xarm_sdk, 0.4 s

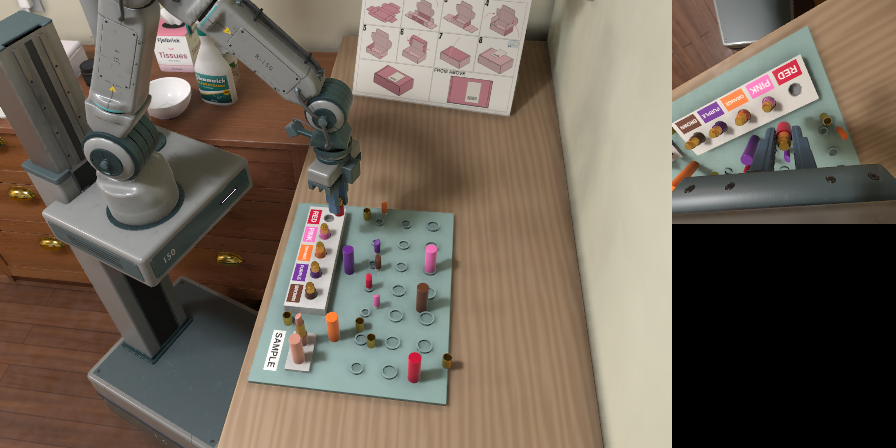R 465 131 110, 1 0 -100, 0 100 0, 19. Camera 927 -548 912, -39 57 -72, 86 51 -6
arm.set_servo_cartesian([465.1, 130.8, 109.9, -179.9, 0.5, 180.0])
arm.set_gripper_position(145)

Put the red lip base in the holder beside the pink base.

arm.set_servo_cartesian([424.6, 152.8, 72.5, -180.0, 0.3, 180.0])
arm.set_gripper_position(130)
